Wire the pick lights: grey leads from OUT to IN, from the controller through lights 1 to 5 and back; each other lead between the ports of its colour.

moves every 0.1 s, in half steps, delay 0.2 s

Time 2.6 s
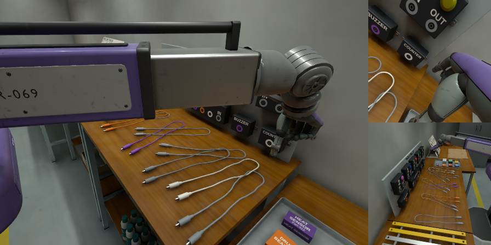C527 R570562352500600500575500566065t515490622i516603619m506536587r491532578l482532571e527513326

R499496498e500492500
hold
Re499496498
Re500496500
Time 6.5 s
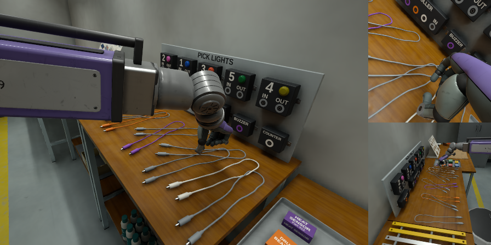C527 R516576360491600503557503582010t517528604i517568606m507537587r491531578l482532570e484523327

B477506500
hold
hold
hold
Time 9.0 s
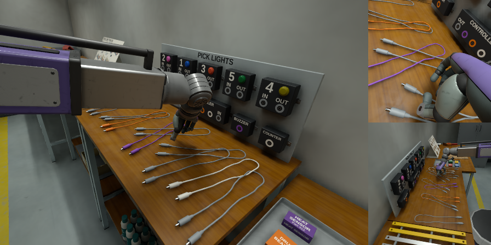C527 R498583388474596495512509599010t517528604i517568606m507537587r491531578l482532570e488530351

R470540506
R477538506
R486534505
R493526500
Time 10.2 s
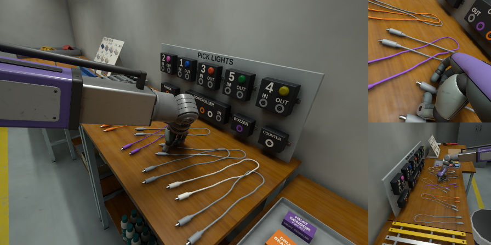C527 R491597390473596496513508599007t517529604i518566603m507537587r491531578l482532570e483541352

Rt500502500i500497502
hold
Rt500503500i500497501
Rt500503500i500497501
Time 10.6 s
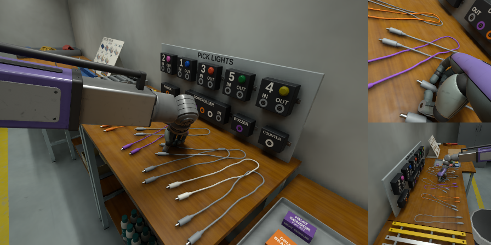C527 R491597389473596496513508599000t517533604i519560603m507537587r491531578l482532570e483541352

R499506498500500500500t500501500i500501501
Rt501509495i502492496m500499498r500500497l501500499
Rt502519488i503484489m500498496r500499496l501499497
Rt503525483i505478483m500498496r500499496l502499496
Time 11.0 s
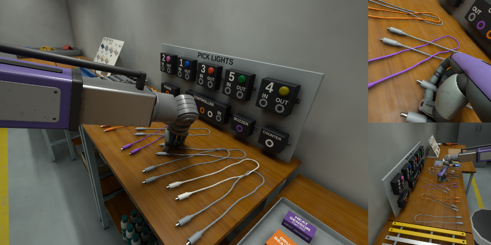C527 R491597389473596496514508599000t518534604i519559603m507537587r491531578l482532570e483541351

R499504498m500498496r500499496l502499496
Rt504526482i505478482m500498496r500499496l502499496
Ri505479483m500498496r500499496l501499496
Rm500499496r500499496l501499496
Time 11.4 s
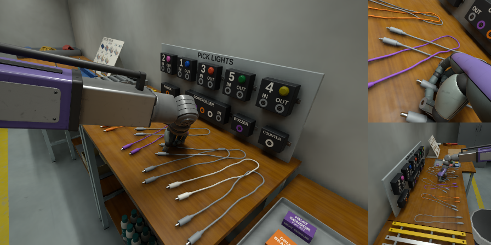C527 R491597389473596496514508599000t518536603i520557602m507534582r492530574l483531566e483541351

Rm500499496r500499496l501500496
Rm500499496r500499496
Ri505478482m500499496r500499496l500500498
Rm500499496r500499496l500500498
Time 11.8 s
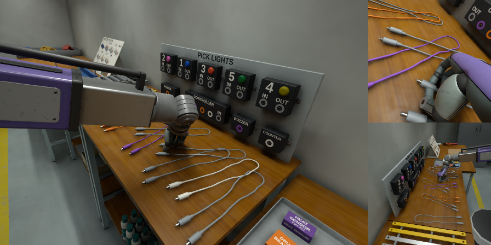C527 R491597389473596496514508599000t518537603i519557602m507533577r492529570l484530560e483541351

hold
Rm500500497r500500496l500501499
hold
R500504500
R500490500m500501498r500501497
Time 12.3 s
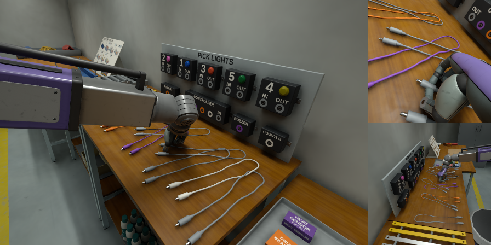C527 R491597389473596496514508599000t518537604i520557602m507532571r492528565l483531557e483541351

R502472499500502500500
R507452500501516502500t503524481i505479483l501500500
R513442498502530503500t503520484i504483487m500499499r500500497l500500499
R523440499502546503500t502516488i503486491m500499498l500500498
R532440500502554503500t502512492i502490494
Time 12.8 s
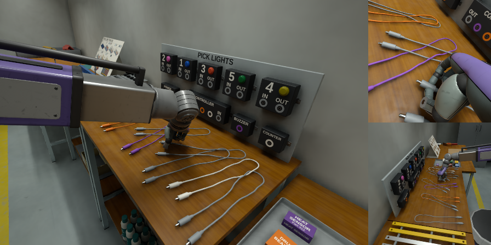C527 R492591389473596498520508598000t517537604i519557603m507533570r492529564l483531556e482535350

R539442500505562504500t502514490i503488492m500500499l501500500
R540448499507562503500t502516488i503485490m500500501r499500500l501500502
R540454499507564503500t503519486i504483487
R542458501506564501500t503521484i505481485m500501501
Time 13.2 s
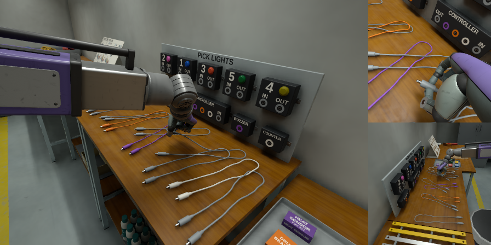C527 R498580390471595510553507585000t518537605i519558603m507532568r492529562l483531555e479527347

R543460503506564501500t503523482i505479483
R543462503506564501500t504525479i506478481
R540464502507564500500
R540464502506564498500
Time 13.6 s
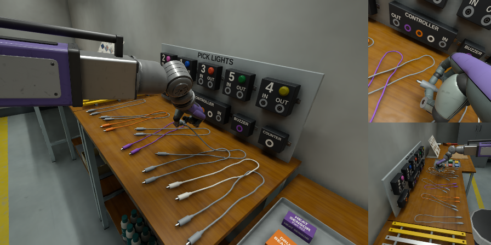C527 R507572391477594525583506555000t517537604i519557603m507532570r492529563l483531556e475521348

R540464502506564498500
R541464504506564498500
R541466504505564497500
R544464504505564497500
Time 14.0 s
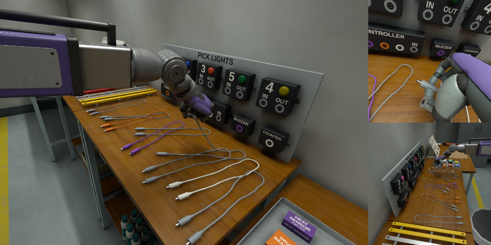C527 R515565392490593536599504516000t518537605i519557602m507533570r492529563l483531556e472517353

R545464506504566495500
R546464508504566495500
R549466508504564495500
R551466511504562495500
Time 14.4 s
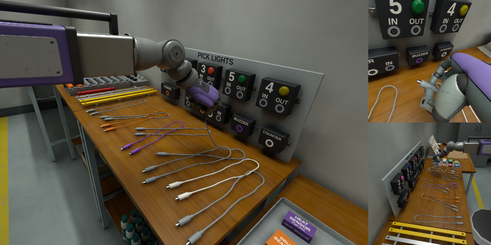C527 R524558393508591540597503474000t518537605i519557603m507533570r492529563l483531556e472512364

R553472515501558494500
R552478520501554494500
R549486522501546497500
R542492523501536497500
